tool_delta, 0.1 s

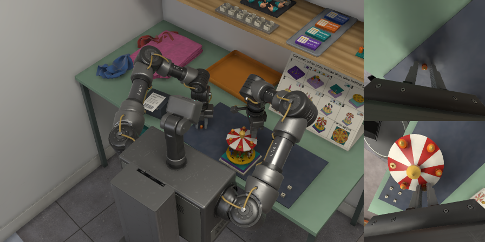R 230 1410 1303, 0 100 0, -12 0 99, 13. L 17 1544 1487, 0 100 0, 100 0 -8, 30. Base. Camera 1566, -3 71 70, 100 5 0

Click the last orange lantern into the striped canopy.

R500500496500500500487 L500500500500500500500 B500500500
